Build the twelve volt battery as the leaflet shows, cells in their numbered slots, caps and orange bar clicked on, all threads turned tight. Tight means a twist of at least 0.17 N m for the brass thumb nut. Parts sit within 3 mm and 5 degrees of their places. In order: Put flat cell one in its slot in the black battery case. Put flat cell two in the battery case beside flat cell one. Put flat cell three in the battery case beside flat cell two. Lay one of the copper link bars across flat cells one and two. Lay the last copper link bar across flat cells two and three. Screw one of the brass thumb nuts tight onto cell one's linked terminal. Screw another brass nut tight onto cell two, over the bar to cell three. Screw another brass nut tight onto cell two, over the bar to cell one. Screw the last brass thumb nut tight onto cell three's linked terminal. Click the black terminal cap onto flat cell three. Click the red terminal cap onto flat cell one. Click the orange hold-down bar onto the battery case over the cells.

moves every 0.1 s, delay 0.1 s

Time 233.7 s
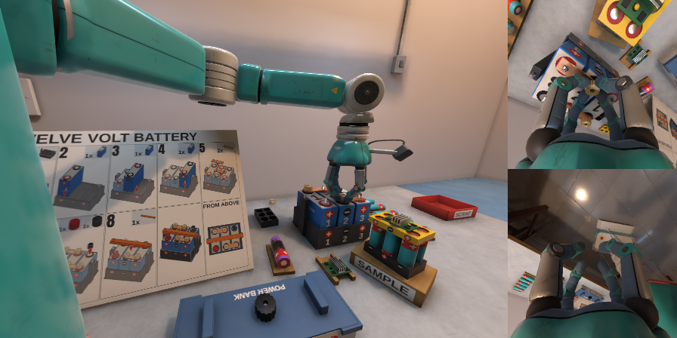C514 R615496202500600500401500485031t500477624i522500623m500522623r478500623e608448130 L553537335499600499513500401015t500514622i514500622m500485622r485500622e481476336 E546514

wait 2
Lt500489494i484500491m500516491r517500490
Lt500501500i499500500m500501500r501500500
Lt500501500i501500500m500499500r499500500
Lt500502500i502500500m500498500r498500500
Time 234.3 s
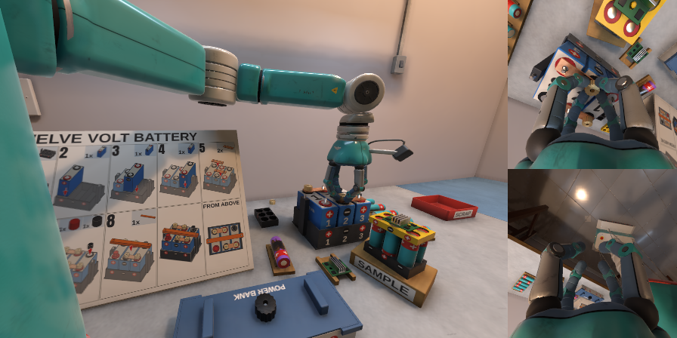C514 R615496202500600500401500485031t500477624i522500623m500522623r478500623e608448130 L553537335499600499511500401017t500515622i515500622m500484622r485500622e481476336 E546514

Lt500503499i503500499m500497499r497500499
L500499500t500503500m500497500r497500500
Li502500500r497500500
Lt500502501i503500501m500498501r497500501
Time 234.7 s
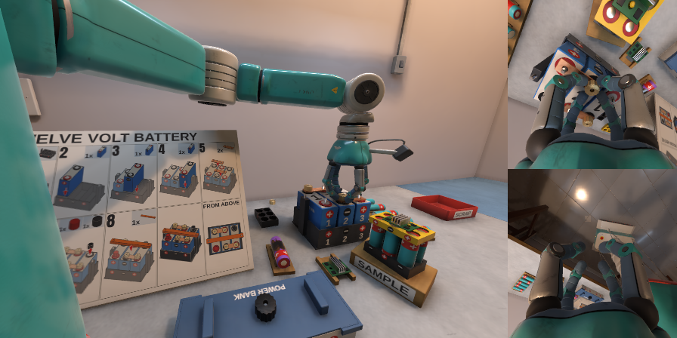C514 R615496202500600500401500485031t500477624i522500623m500522623r478500623e608448130 L553537335499600499510500401024t500518622i518500622m500481622r482500622e481476336 E546514

L499494499t500503501i503500501m500498501r497500501
L499487499i503500501m500498501
L494475498m500498500r498500500
L485463496t500501500
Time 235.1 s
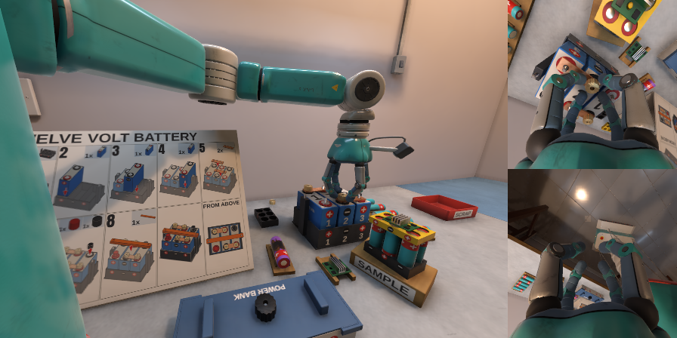C514 R615496202500600500401500485031t500477624i522500623m500522623r478500623e608448130 L553535335499600499510499401029t500521623i521500623m500479623r479500623e480475336 E546514

L471459492t500501500
L455462488i501500500
L446466486500500500500
L442467486
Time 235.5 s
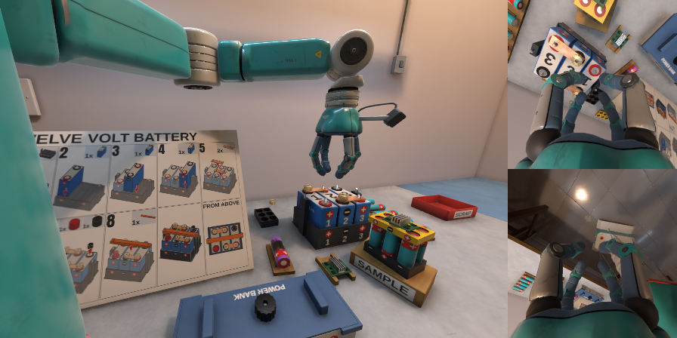C514 R615496202500600500401500485031t500477624i522500623m500522623r478500623e608448130 L541519332500600500510500400031t500522623i522500623m500478623r477500623e469466340 E546514

L442468485
L443468485
L445469486
L448471487
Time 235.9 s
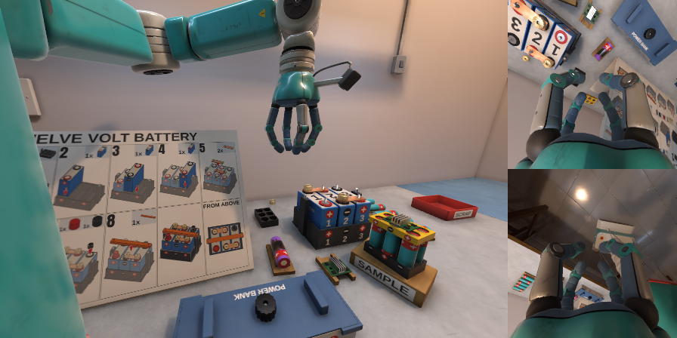C514 R615496202500600500401500485031t500477624i522500623m500522623r478500623e608448130 L517506327500600500510500400032t500523623i523500623m500478623r477500623e446458342 E546514

L458476489e459483489
L472484493e473489491
L485491496
hold
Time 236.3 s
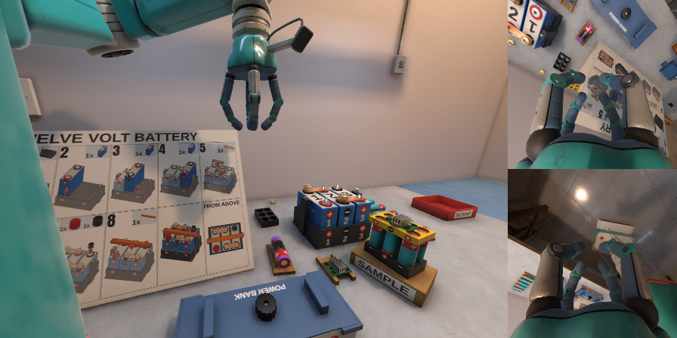C514 R615496202500600500401500485031t500477624i522500623m500522623r478500623e608448130 L499496322500600500510500400032t500523623i523500623m500478623r477500623e429452338 E546514

L499498500500500500500
hold
hold
B500500502
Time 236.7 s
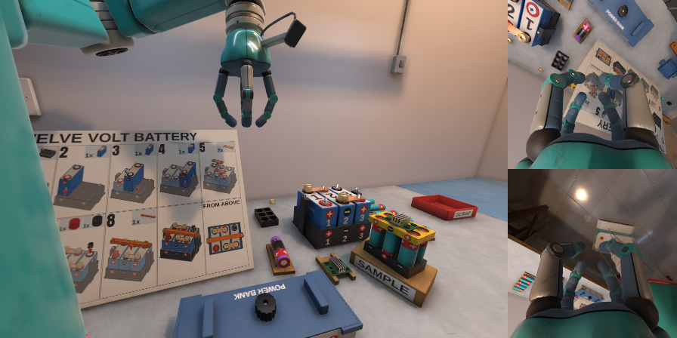C514 R615496202500600500401500485031t500477624i522500623m500522623r478500623e608448130 L498496322500600500510500400032t500523623i523500623m500478623r477500623e427452338 E546514

B500500506
B499500515
B499500524
R498498499 B499501531
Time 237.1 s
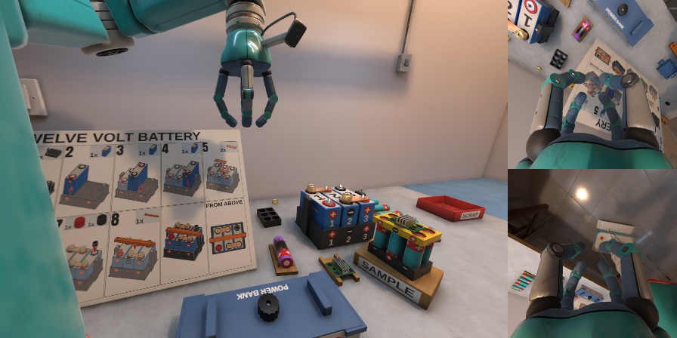C514 R615496202500600500401500485031t500477624i522500623m500522623r478500623e607448130 L498496322500600500510500400032t500523623i523500623m500478623r477500623e427452337 E546514

B498502537
L500499500 B498503544
R500499501 L499499500 B498504551
L499499500 B498505556
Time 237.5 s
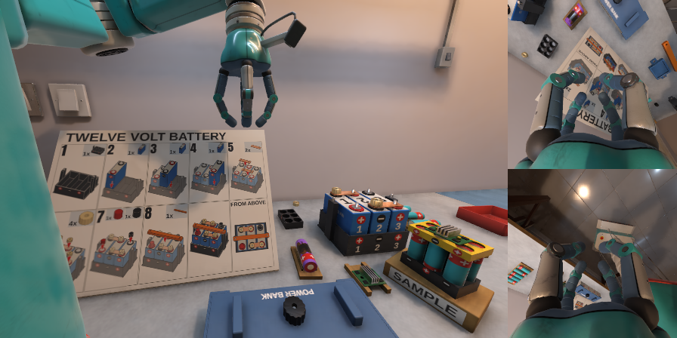C514 R615496202500600500401500485031t500477624i522500623m500522623r478500623e606448128 L498495322500600500510500400032t500523623i523500623m500478623r477500623e430452339 E546514

B497506563
L499499500 B497508569
B497509575
R500499501 L499499500500499500500 B497511579
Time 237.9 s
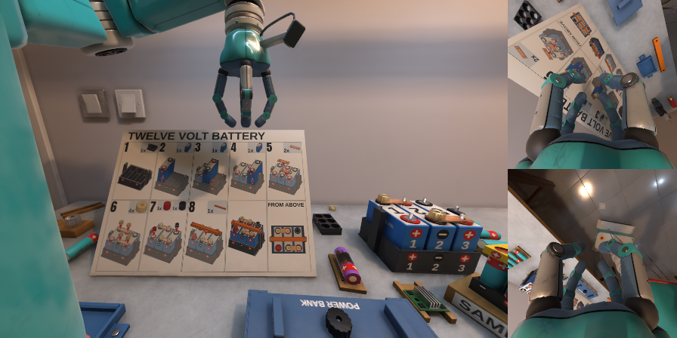C514 R615496202500600500401500485031t500477624i522500623m500522623r478500623e606448127 L497496322500600500510500400032t500523623i523500623m500478623r477500623e430452340 E546514

L500499501 B497513582
B497515585
B497517586
B496520585
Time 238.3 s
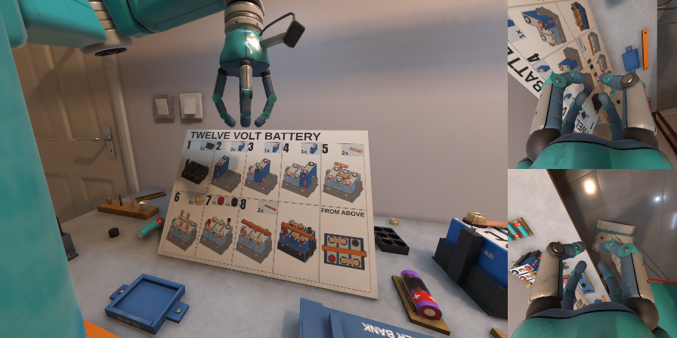C514 R615496202500600500401500485031t500477624i522500623m500522623r478500623e605448127 L497496322500600500511500401032t500523623i523500623m500478623r477500623e431452340 E546514

R499499500 B496522584
B495525584
B495528583
B495530581
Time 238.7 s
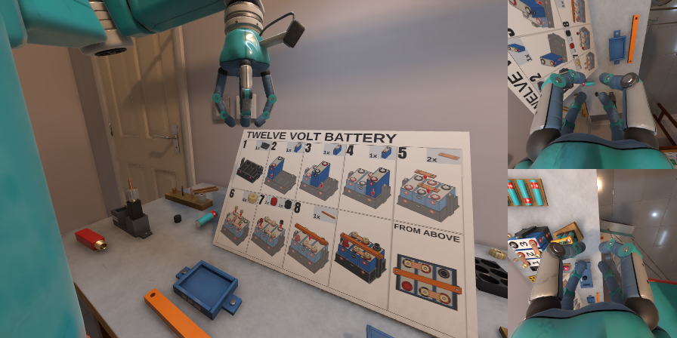C514 R615496202500600500401500485031t500477624i522500623m500522623r478500623e606448127 L497496322500600500511500401032t500523623i523500623m500478623r477500623e430452340 E546514

B495533578
B495535570
L500499500 B495538566
B494540563
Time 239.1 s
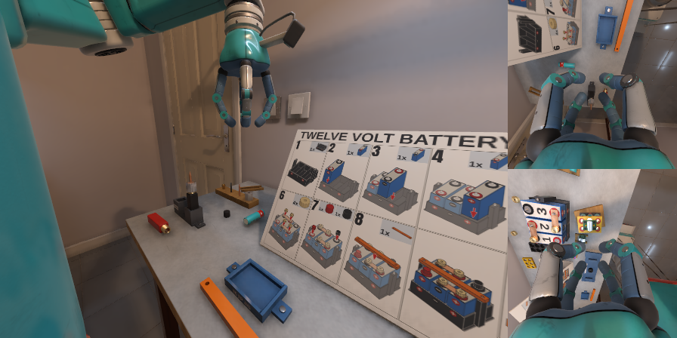C514 R615496202500600500401500485031t500477624i522500623m500522623r478500623e606448127 L497495322500600500511500401032t500523623i523500623m500478623r477500623e430452339 E546514

B494542559
B494544564
R499499500 B496545565
B497547558
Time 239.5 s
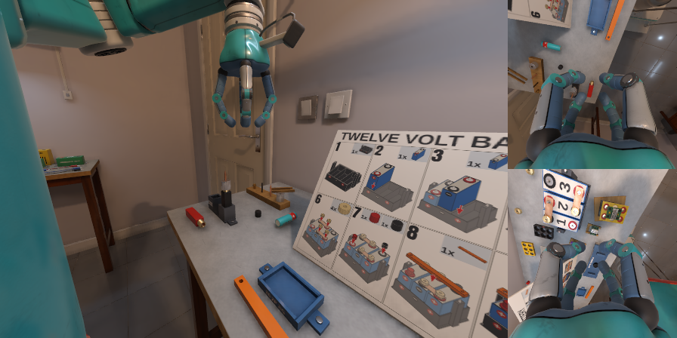C514 R615496202500600500401500485031t500477624i522500623m500522623r478500623e607448129 L497495322500600500511500401032t500523623i523500623m500478623r477500623e429452339 E546514

B499548550
B501549545
R498498498 B503550542
B505552524
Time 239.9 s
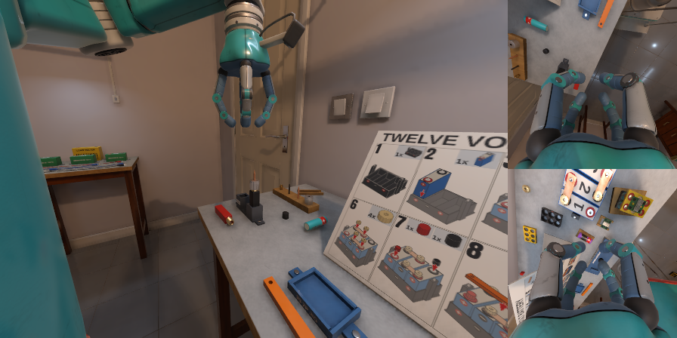C514 R615496202500600500401500485031t500477624i522500623m500522623r478500623e606448129 L497495322500600500511500401032t500523623i523500623m500478623r477500623e430452340 E546514

L502500501500501500500 B506552506
R501499496
hold
hold
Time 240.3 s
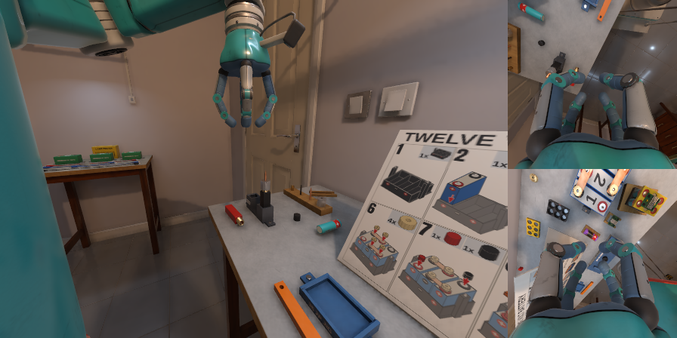C514 R615496202500600500401500485031t500477624i522500623m500522623r478500623e608448131 L497496322500600500510500400032t500523623i523500623m500478623r477500623e426452337 E546514

hold
hold
hold
B500500500 E498500
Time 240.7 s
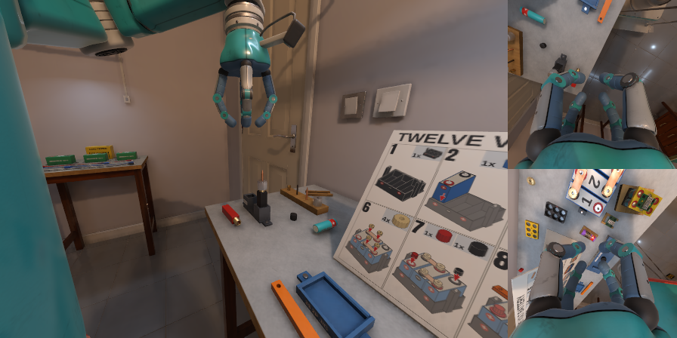C514 R615495202500600500401500485031t500477624i522500623m500522623r478500623e608448130 L497496322500600500510500400032t500523623i523500623m500478623r477500623e427452338 E546514

E484500
E458500
R499498495500501500500 L502499498500501500500 E424500
R501500496500501500500 L505499500 E393500
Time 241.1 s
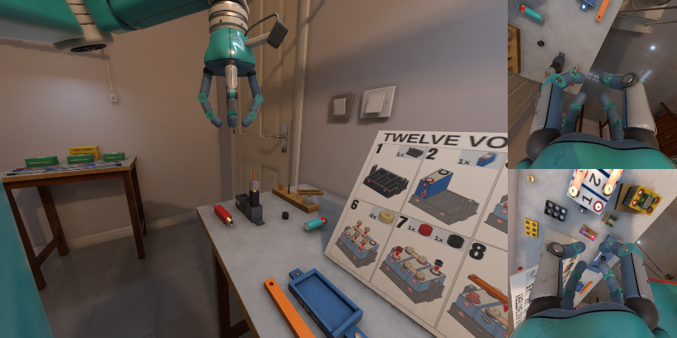C514 R616495213500600500403500475031t500477624i522500623m500522623r478500623e616448141 L488496321500600500519500402032t500523623i523500623m500478623r477500623e416452330 E540514

R499499497 E369500
R498497499 L497498498 E356500
R498498502500499500500 L497499498 E354500
E366500
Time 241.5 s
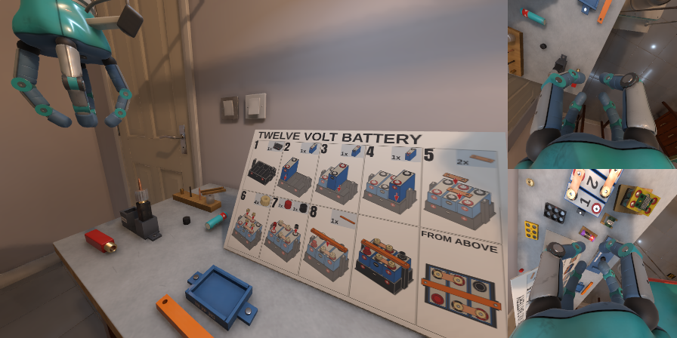C514 R604495274500600500430500429031t500477624i522500623m500522623r478500623e641448212 L438495300500600500567500426032t500523623i523500623m500478623r477500623e372452270 E509514

L499499499500499500500 E389500
R500499499 E421500
hold
hold
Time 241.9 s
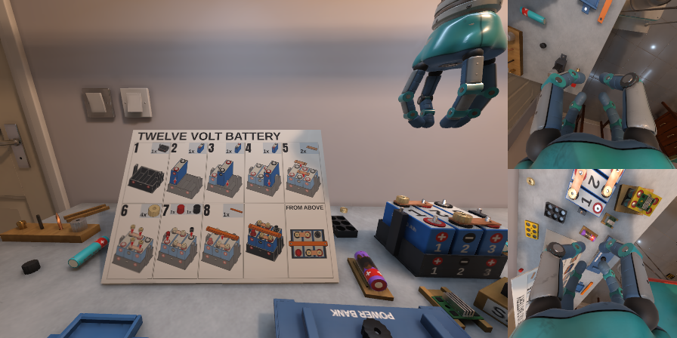C514 R569495315500600500470500405031t500477624i522500623m500522623r478500623e630448276 L409496263500600500594500465032t500523623i523500623m500478623r477500623e364452207 E482514

hold
hold
R500498499
hold
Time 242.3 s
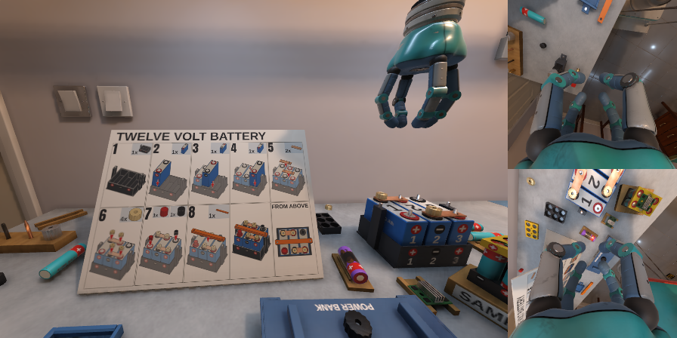C514 R565496318500600500474500404031t500477624i522500623m500522623r478500623e628448282 L407496259500600500595500469032t500523623i523500623m500478623r477500623e364452201 E480514

hold
R504503504500499500500
R508508509
R515515518500498500500
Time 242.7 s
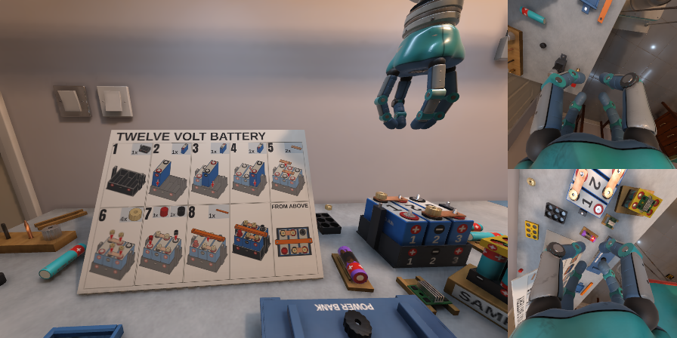C514 R566497319500600500475500403031t500477624i522500623m500522623r478500623e628448282 L407496259500600500595500469032t500523623i523500623m500478623r477500623e365452201 E480514

R521523527500496500500
R526529534500495500500
R528532537501495500500
R529534539501495500500
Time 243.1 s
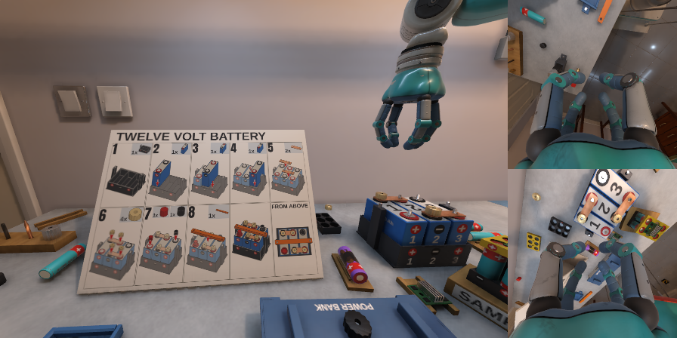C514 R574506329500600499479499402031t500477624i522500623m500522623r478500623e629451282 L407496259500600500595500469032t500523623i523500623m500478623r477500623e364452201 E480514

R530534539500495500500
R531534540500495500500
R530534539501495500500
R528536537501495500500e487514519
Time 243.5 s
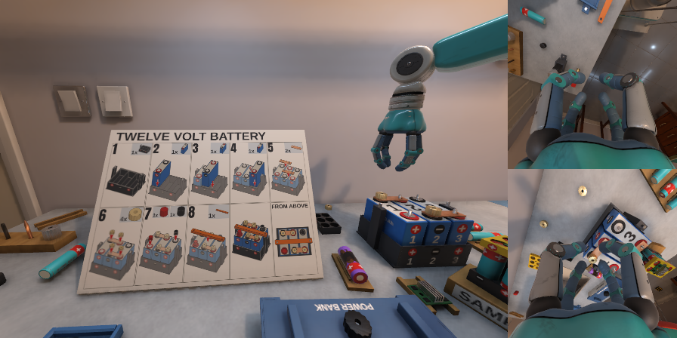C514 R588523349500600499487499401031t500477624i522500623m500522623r478500623e627457287 L407496259500600500595500469032t500523623i523500623m500478623r477500623e364452201 E480514

R526538534501495500500
R519539526501495500500
R513540515501496499500
R506530506501497499500
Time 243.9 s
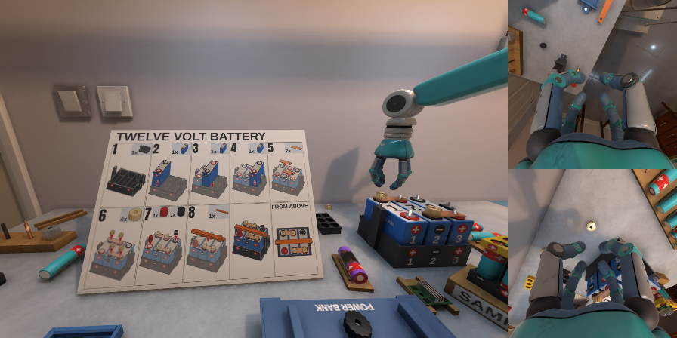C514 R597540362500600499494499400031t500477624i522500623m500522623r478500623e621465295 L407496259500600500595500469032t500523623i523500623m500478623r477500623e364452201 E480514

R502518501501498500500
R500507500
R500501499500500500500
hold
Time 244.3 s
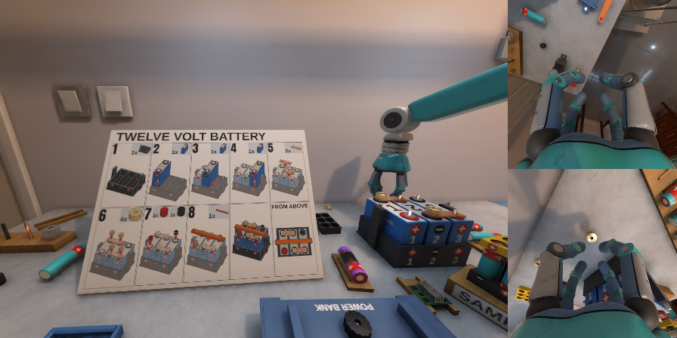C514 R598548363500600500497500400031t500477624i522500623m500522623r478500623e619470297 L407496259500600500595500469032t500523623i523500623m500478623r477500623e364452201 E480514

hold
hold
hold
R501506500e497500503 Le499496499
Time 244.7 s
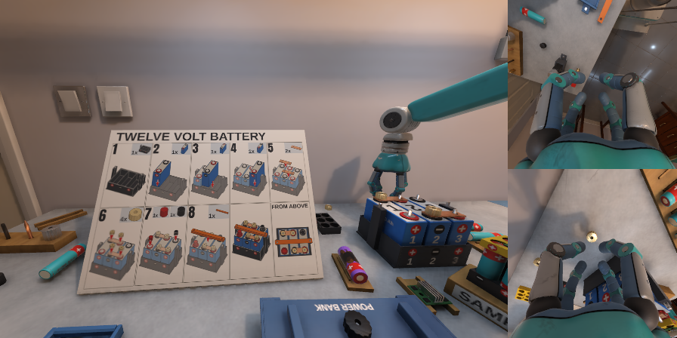C514 R598548363500600500497500400031t500477624i522500623m500522623r478500623e619470297 L407496259500600500595500469032t500523623i523500623m500478623r477500623e364452201 E480514

R501515501
R502526501
R503533501
R501527501
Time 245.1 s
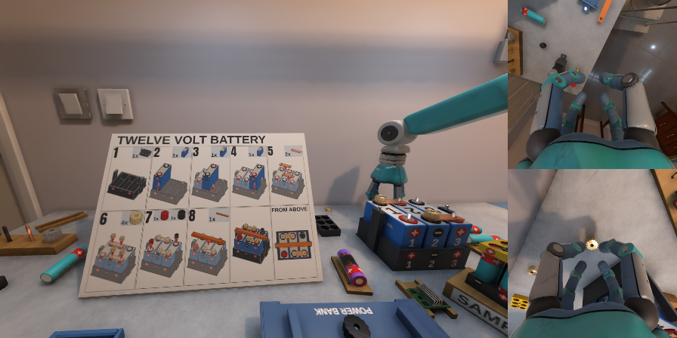C514 R599558363500600499497499400031t500477624i522500623m500522623r478500623e618474299 L407498259500600500595500469032t500523623i523500623m500478623r477500623e364452201 E480514

R500518500
R500508499
hold
R501499499
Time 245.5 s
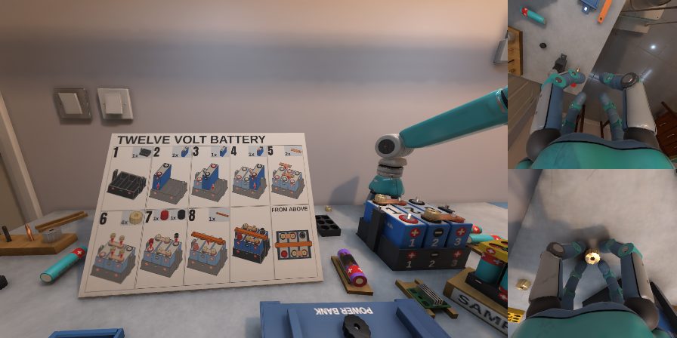C514 R599565364500600500497500400031t500477624i522500623m500522623r478500623e616479301 L407497259500600500595500469032t500523623i523500623m500478623r477500623e364452201 E480514

Rt500500499
Rt500505499i496500500m500496500r505500500
Rt500506500i495500500m500495500
Ri495500500m500495500r506500500
